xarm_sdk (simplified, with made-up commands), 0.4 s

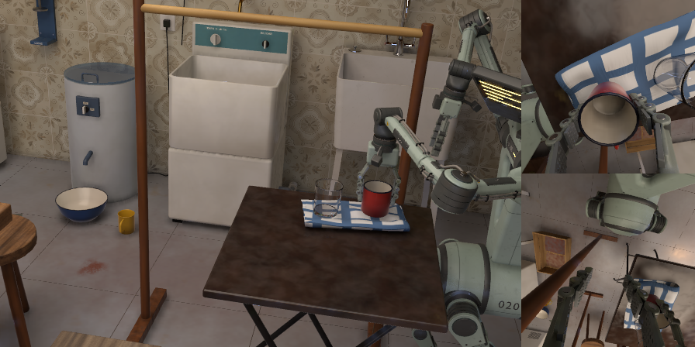R 331 -50 942, 14 -2 -99, 0 100 -2, 60. L 492 150 843, -1 0 -100, 100 0 -1, 78. Camera 584 1843 1664, 13 -90 -42, -98 -17 6
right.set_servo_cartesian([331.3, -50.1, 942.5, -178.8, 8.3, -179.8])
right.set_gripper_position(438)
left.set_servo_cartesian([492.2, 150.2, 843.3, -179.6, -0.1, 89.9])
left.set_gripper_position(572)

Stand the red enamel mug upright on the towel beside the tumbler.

right.set_servo_cartesian([331.1, -49.9, 942.4, -178.8, 8.3, -179.8])
left.set_servo_cartesian([492.1, 150.2, 839.7, -179.7, -0.1, 89.9])
left.set_gripper_position(441)
